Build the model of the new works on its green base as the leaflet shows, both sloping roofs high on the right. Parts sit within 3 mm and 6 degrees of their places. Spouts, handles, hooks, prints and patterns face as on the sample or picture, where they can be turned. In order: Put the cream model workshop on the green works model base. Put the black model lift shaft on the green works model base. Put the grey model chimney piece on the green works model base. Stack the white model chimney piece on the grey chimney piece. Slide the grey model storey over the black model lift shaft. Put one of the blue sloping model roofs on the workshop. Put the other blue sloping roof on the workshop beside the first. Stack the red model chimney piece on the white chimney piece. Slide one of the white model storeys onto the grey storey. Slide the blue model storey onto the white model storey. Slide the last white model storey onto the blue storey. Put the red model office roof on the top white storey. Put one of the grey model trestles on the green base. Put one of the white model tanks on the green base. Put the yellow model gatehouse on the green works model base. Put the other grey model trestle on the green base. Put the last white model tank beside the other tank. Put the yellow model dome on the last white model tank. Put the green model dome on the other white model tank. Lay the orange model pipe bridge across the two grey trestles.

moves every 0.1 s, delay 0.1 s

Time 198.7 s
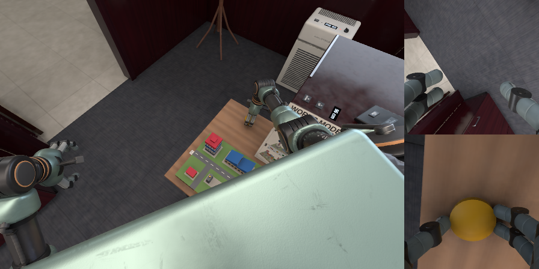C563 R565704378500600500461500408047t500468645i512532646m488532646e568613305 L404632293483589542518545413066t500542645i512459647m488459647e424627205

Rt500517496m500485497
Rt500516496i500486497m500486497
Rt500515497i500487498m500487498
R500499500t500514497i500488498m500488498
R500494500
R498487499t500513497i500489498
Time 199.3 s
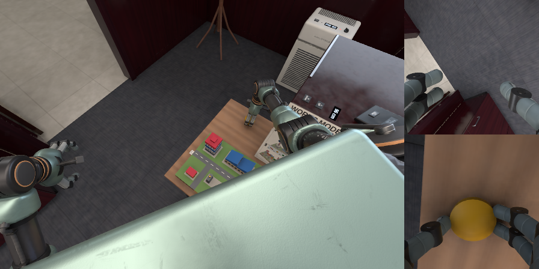C563 R565704378500600500461500408046t500468645i512531646m488532646e568613305 L404632293483589542518545413066t500542645i512459647m488459647e424627205

R491480497500501500500m500489498
R482476495499501500500i500490498
R470468492499501500500t500513497m500490498
R460461489499502500500
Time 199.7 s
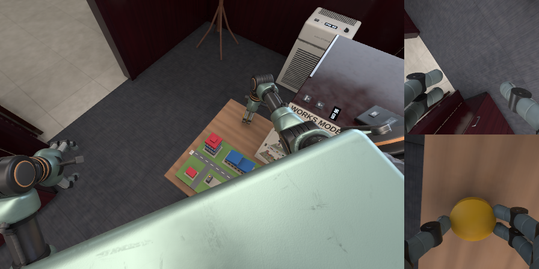C563 R561697377500600500460500408046t500468645i512531646m488532646e570615301 L404632293483589542518545413066t500542645i512459647m488459647e424626204

R456459484500502500500
R455459479500502500500
R458462476500502500500
R462467477501503500500
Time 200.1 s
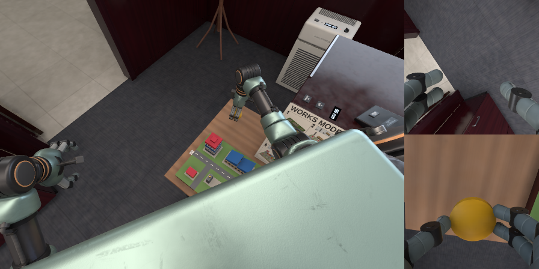C563 R542680370500600500458500409046t500468645i512531646m488532646e565620294 L404632293483589542518545413066t500542645i512459647m488459647e424627204

R472477483
R481484491
R491492497
hold
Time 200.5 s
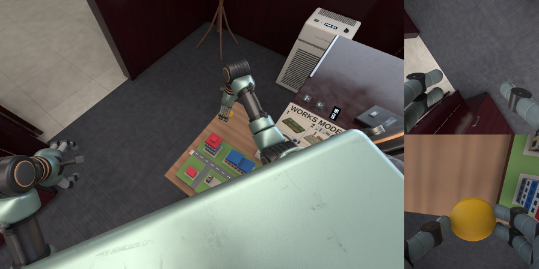C563 R529669363500600501455501411046t500468645i512531646m488532646e558623290 L404632293483589542518545413066t500542645i512459647m488459647e424627205

hold
R501499499500501500500
hold
hold
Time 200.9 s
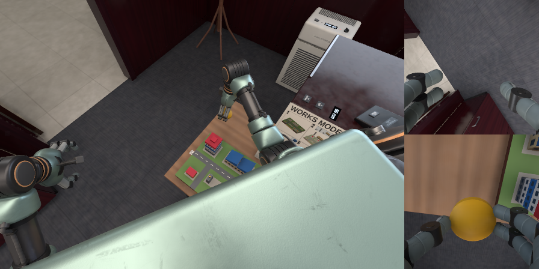C563 R529669363501600500454501411046t500468645i512531646m488532646e557623290 L404632293483589542518545413066t500542645i512459647m488459647e424627205

hold
B495502498
B485505496
B474508492
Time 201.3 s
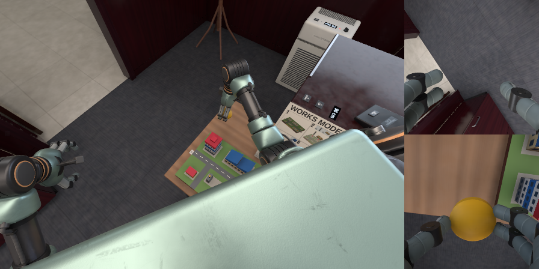C563 R529669363501600500454500411046t500468645i512531646m488532646e557623289 L404632292483589542518545412066t500542645i512459647m488459647e424626204

B465511489
B456515487
B449517486
B444519483
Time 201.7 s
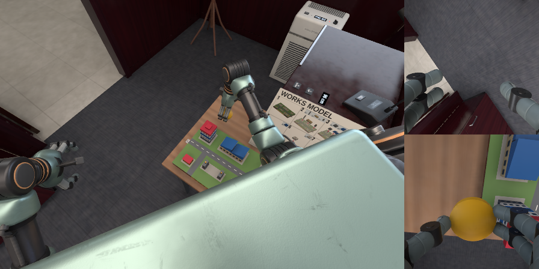C563 R529668363500600500454501411046t500468645i512531646m488532646e556623292 L404632292483589542518545413066t500542645i512459647m488459647e424626206

B439521481
B438522481
B439521482
B440520482
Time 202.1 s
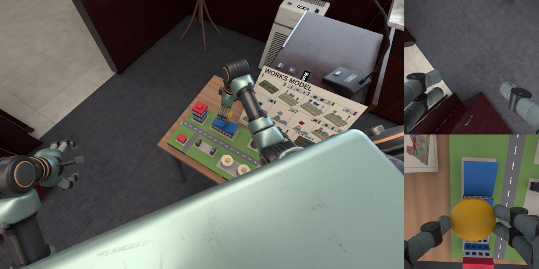C563 R529669363500600500454501411046t500468645i512531646m488532646e556623294 L404632293483589542518545413066t500542645i512459647m488459647e424627207

B443519483
B447518484
B455515486
B464512489
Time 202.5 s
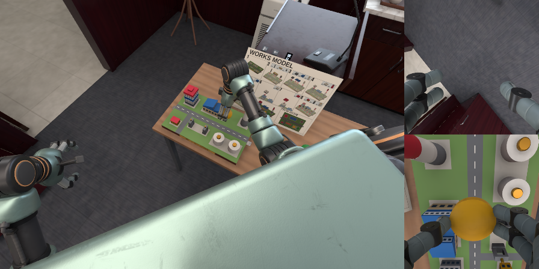C563 R528669364500600501454501411046t500468645i512531646m488532646e556623290 L404632293483589542518545413066t500542645i512459647m488459647e424627205

B472509492
B482506495
B493502497
hold
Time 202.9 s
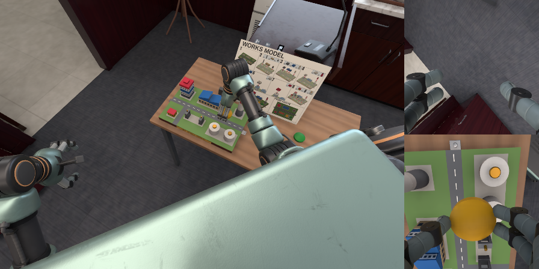C563 R528668364500600501454501411046t500468645i512531646m488532646e556623292 L404632294483589542518545413066t500542645i512459647m488459647e424627206

hold
hold
hold
hold
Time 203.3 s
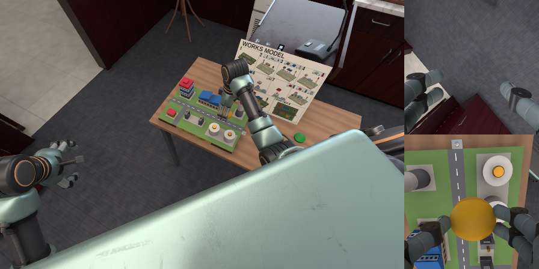C563 R528669363501600500454500411046t500468645i512531646m488532646e557623289 L404632293483589542518545412066t500542645i512459647m488459647e424626204

hold
hold
hold
hold
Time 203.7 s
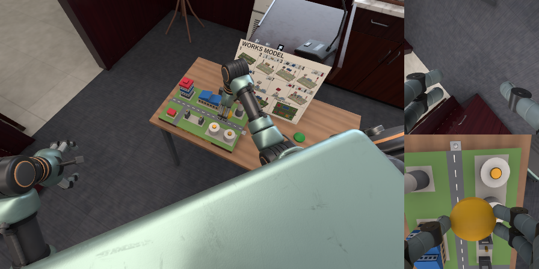C563 R529669363501600501454501411046t500468645i512531646m488532646e557623290 L404632293483589542518545413066t500542645i512459647m488459647e424627205

R497503498
R493507495501500500500
R487513492501501500500
R481518490
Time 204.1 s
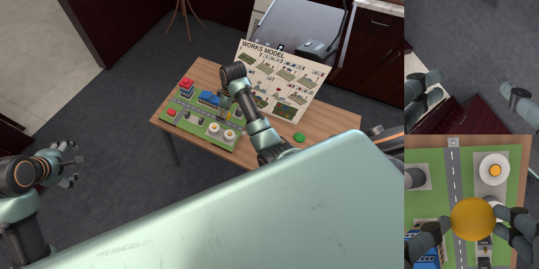C563 R526671362501600501454501411046t500468645i512531646m488532646e555624288 L404632293483589542518545413066t500542645i512459647m488459647e424626204

R479522490500501499500
R480523490
R486519492
R493514495
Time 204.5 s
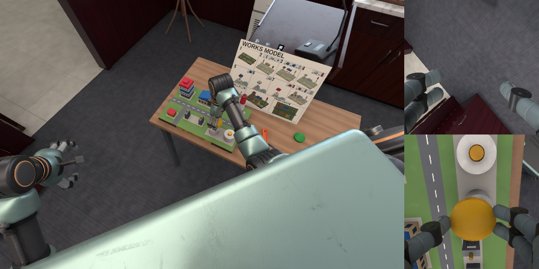C563 R518681358502600501453501412046t500468645i512531646m488532646e547625284 L404632293483589542518545413066t500542645i512459647m488459647e425627205

R498506498
R501501499
R501499499
hold
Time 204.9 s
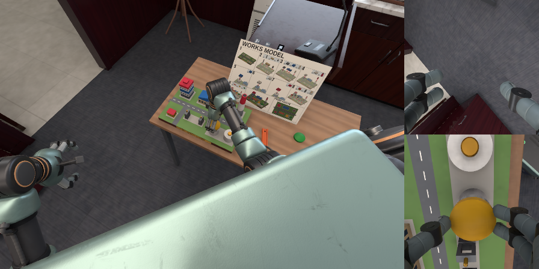C563 R516684358502600501453502412046t500468645i512531646m488532646e545625283 L404632293483589542518545413066t500542645i512459647m488459647e424627205

hold
R500503499
R501507499
R501508499
R501507500
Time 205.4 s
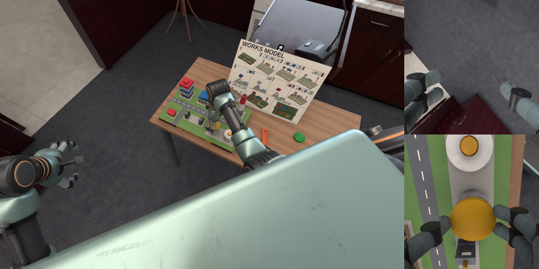C563 R516685358502600501453502412046t500468645i512531646m488532646e545625283 L404632293483589542518545413066t500542645i512459647m488459647e424627205

R500504500
hold
hold
hold
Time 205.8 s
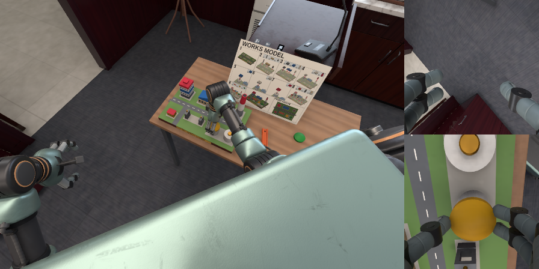C563 R516688358502600501453502412046t500468645i512531646m488532646e545625284 L404632293483589542518545413066t500542645i512459647m488459647e424627205

R501499499t500506498i500495499m500495499
R501498499t500501500i500499500m500499500
Rt500499500i500502500m500502500
Rt500498500i500503500m500503500
Rt500497500i500504500m500504500
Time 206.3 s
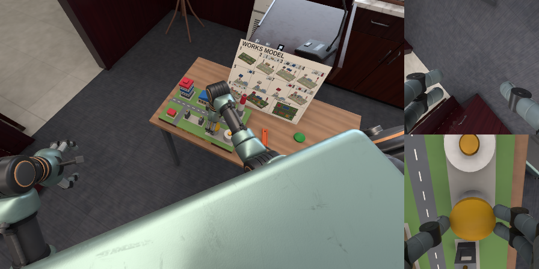C563 R516688358501600501453502412049t500467645i512532646m488533646e545625283 L404632293483589542518545413066t500542645i512459647m488459647e424627205

Rt500492500i500508500m500508500
Rm500506500
Ri500505500
Rm500502500
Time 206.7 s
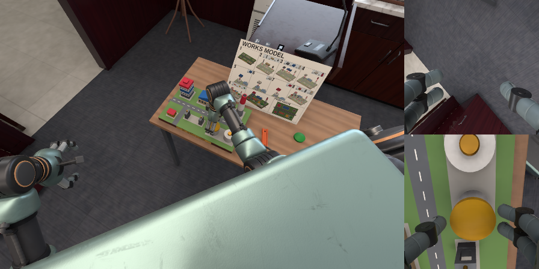C563 R516688358502600501453502412062t500460645i512539646m488539647e545625283 L404632293483589542518545413066t500542645i512459647m488459647e424627205

R500498499
R500491499
R501484499
R505484498
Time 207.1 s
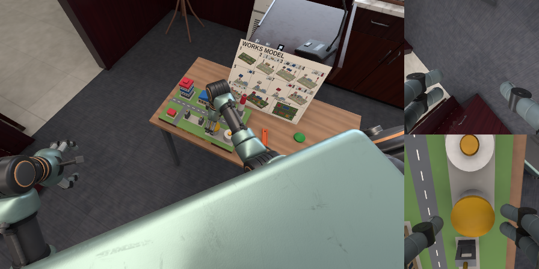C563 R516685358501600501453502412065t500458645i512541646m488541646e545625283 L404632293483589542518545413066t500542645i512459647m488459647e424627205

R510487496t500499500i500501500m500501500
R523490494
R537493491499500500500
R551496491t500499500
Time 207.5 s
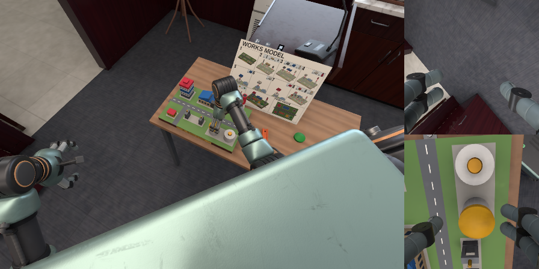C563 R524680356502600501453502412066t500458645i512541646m488541646e550626282 L404632293483589542518545413066t500542645i512459647m488459647e425627205

R560498492499500501500
R563501495
R564504497
R562506498
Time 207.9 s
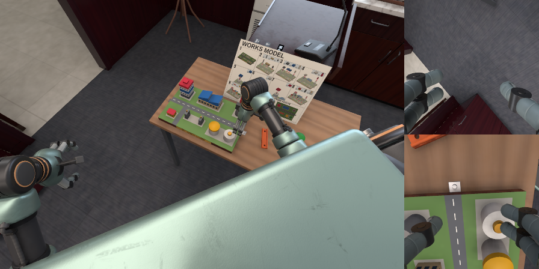C563 R549680353501600500453500412067t500457645i512541646m488541646e575624280 L404632293483589542518545413066t500542645i512459647m488459647e424626205

R562508499
R561509500
R563511500
R563512500
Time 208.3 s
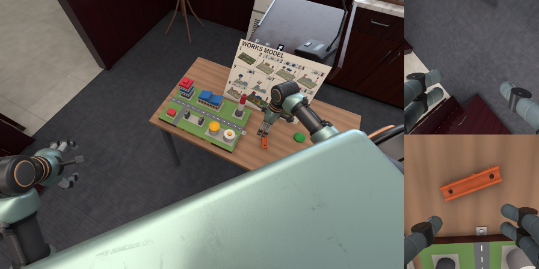C563 R577684353501600500453500412067t500457645i512541646m488541646e599613279 L404632293483589542518545413066t500542645i512459647m488459647e424626205

R563512499
R562512498
R561513496
R555512495501500500500
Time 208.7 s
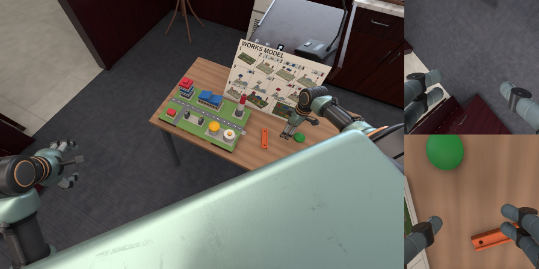C563 R604690353500600500453500412067t500457645i512541646m488541646e611602280 L404632293483589542518545413066t500542645i512459647m488459647e424627205

R546511494
R533509494
R519507496
R507503498
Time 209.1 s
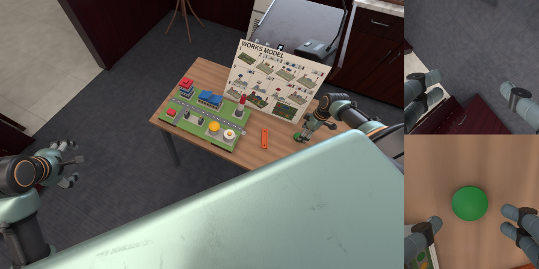C563 R623695351500600500453500412067t500457645i512541646m488541646e613599281 L404632293483589542518545413066t500542645i512459647m488459647e424627205

hold
hold
hold
hold
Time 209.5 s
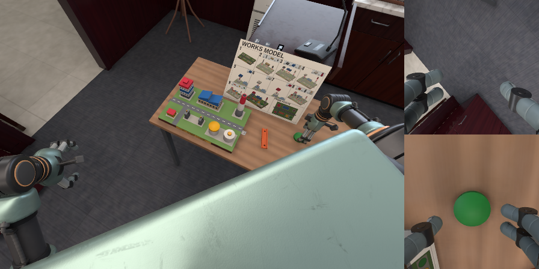C563 R624696351500600500453500412067t500457645i512541646m488541646e612599282 L404632293483589542518545413066t500542645i512459647m488459647e424627205

hold
hold
R499498499
hold
R500498498
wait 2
R500508500
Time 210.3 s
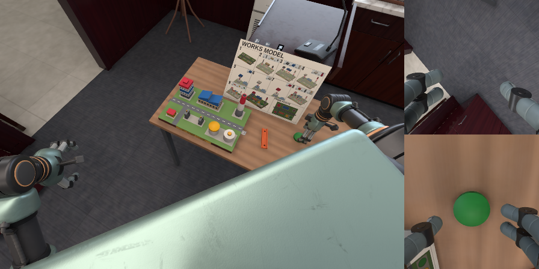C563 R624696351500600500453500412067t500457645i512541646m488541646e613599282 L404632293483589542518545413066t500542645i512459647m488459647e424627205

R500517500t500504500i500496500m500496500
R499520500t500512500i500488500m500488500
R499517499500500500500t500512500
R499510498t500506500i500495500m500495500
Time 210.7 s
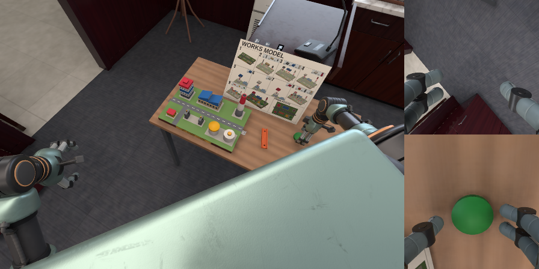C563 R624702351500600500453500412060t500461645i512538646m488538647e608603284 L404632293483589542518545413066t500542645i512459647m488459647e424627205

Ri500498500m500498500
Rt500507498i500495499m500495499
Rt500515496i500490498m500490498
Rt500521495i500485497m500485497
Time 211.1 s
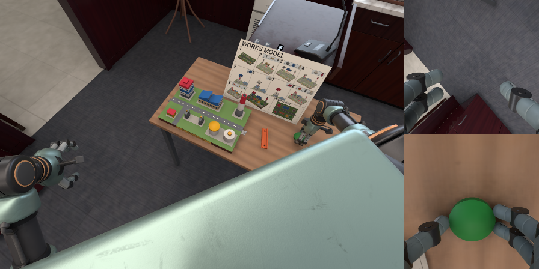C563 R624704351500600500453500412049t500466645i512532646m488532646e606604286 L404632293483589542518545413066t500542645i512459647m488459647e424627205

Rt500518495
Rt500517496
Rt500515496
R500499499t500514497i500487498m500487498
R500495500i500488498
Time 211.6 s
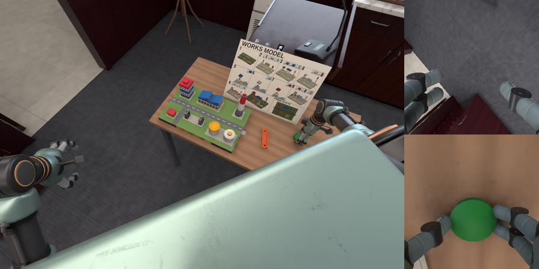C563 R624704351500600500453500412046t500469645i512532646m488532646e606605286 L404632293483589542518545413066t500542645i512459647m488459647e424627205

R499490500t500513497m500488498
R492489499500502500500i500489498m500489498
R483490499500503501500t500513497i500490498
R470489502500505501500m500490498
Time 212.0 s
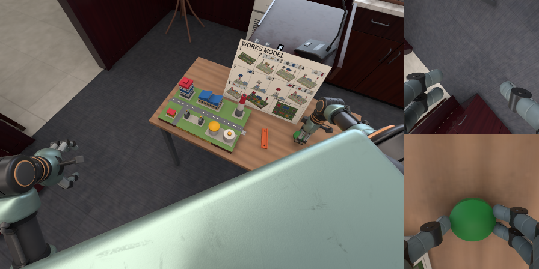C563 R622702351500600500452500412046t500468645i512531646m488531646e608603284 L404632293483589542518545413066t500542645i512459647m488459647e424627205

R458488503499507501500t500512497
R450486503499509501500
R444483503499512501500
R443482501499514501500
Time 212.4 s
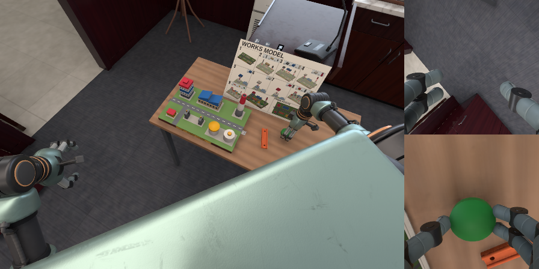C563 R602696353499600499441498419046t500468645i512531646m488531646e607605281 L404632293483589542518545413066t500542645i512459647m488459647e424627205

R442479500499516500500
R444479499499518500500
R445480497499519500500
R442482495499518499500
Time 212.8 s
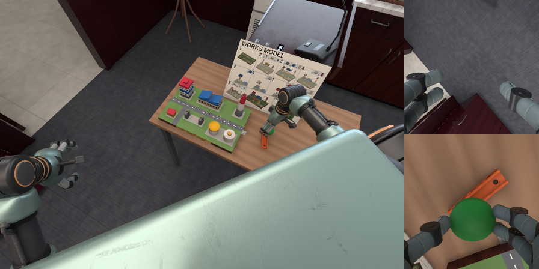C563 R580689353498600498425498434046t500468645i512531646m488531646e601611280 L404632293483589542518545413066t500542645i512459647m488459647e424627205

R441485494500518499500
R441489492500516500500
R443493491500513500500
R447498492500511499500
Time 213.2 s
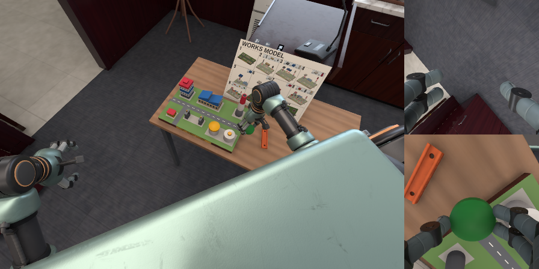C563 R552682351499600498409498458046t500468645i512531646m488531646e585621278 L404632293483589542518545413066t500542645i512459647m488459647e424627205

R457501493501509499500
R471503495501507500500
R484504496501504500500
R494503498501502500500
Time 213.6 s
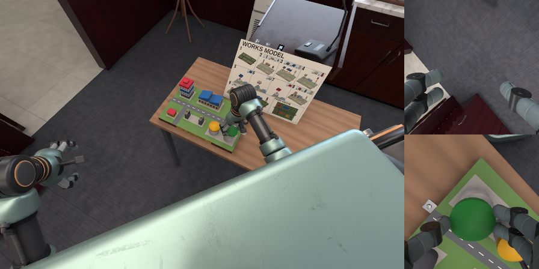C563 R535683348500600500405500470046t500468645i512531646m488531646e566627275 L404632293483589542518545413066t500542645i512459647m488459647e425627205

R499501499
hold
hold
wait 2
R501499499
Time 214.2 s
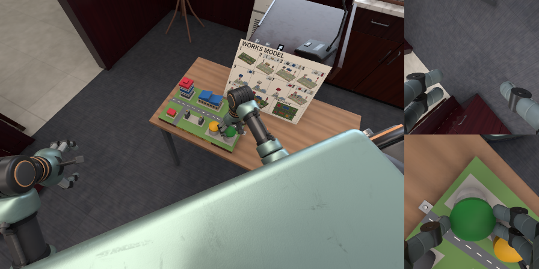C563 R534684348500600500404500471046t500468645i512531646m488531646e564627274 L404632293483589542518545413066t500542645i512459647m488459647e424627205

hold
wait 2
R501504499499500499500
R501508499
R501509499499500500500
